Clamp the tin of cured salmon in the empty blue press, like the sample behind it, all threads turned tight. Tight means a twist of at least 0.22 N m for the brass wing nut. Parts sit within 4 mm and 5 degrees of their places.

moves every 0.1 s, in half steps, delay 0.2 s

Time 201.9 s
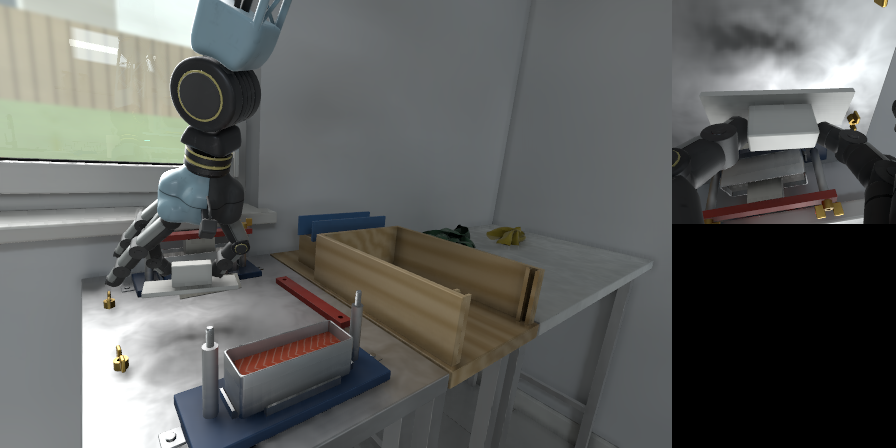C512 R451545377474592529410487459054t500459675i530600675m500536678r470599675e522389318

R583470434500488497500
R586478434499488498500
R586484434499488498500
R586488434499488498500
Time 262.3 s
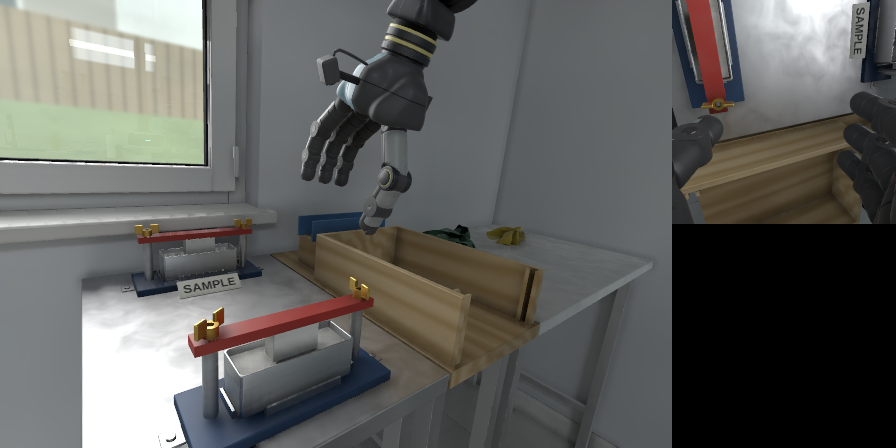C512 R510511365471593524455465582109t500433676i530565678m500565678r470565679e577350308

hold
hold
hold
hold
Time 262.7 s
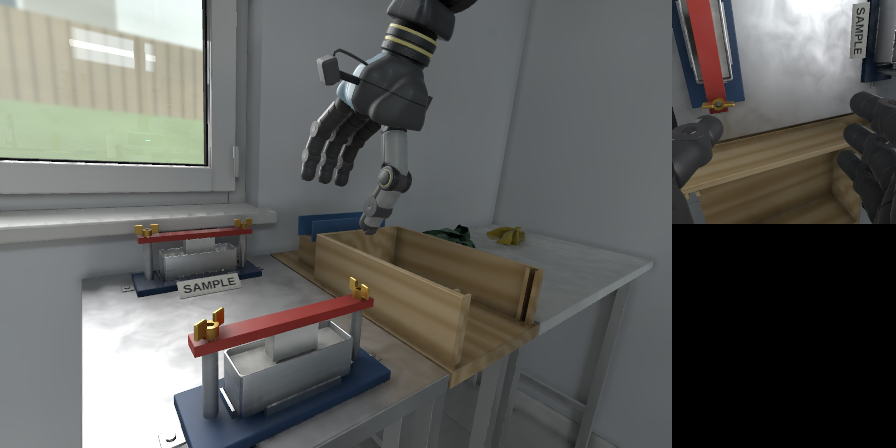C512 R510511365471593524455465582109t500433676i530565678m500565678r470565679e577350308

done
